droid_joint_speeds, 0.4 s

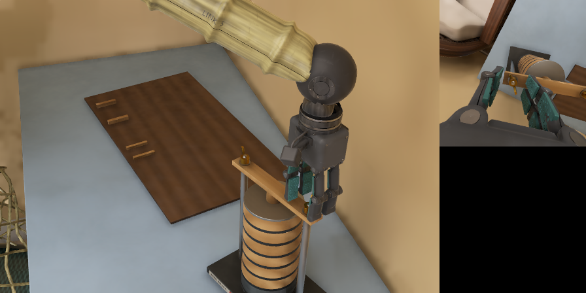R joints 132 18 -12 64 -3 -66 132, 886 -538 302, -1 1 -100, -48 88 1, 48. Torso joints 603. Base. Camera 693 -1276 942, 5 81 -58, 100 -6 0

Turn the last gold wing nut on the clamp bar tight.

[0.22, 0.03, -0.10, 0.12, -0.03, -0.07, -0.07, 0.57, 0.000, 0.000, 0.000, 0.000]
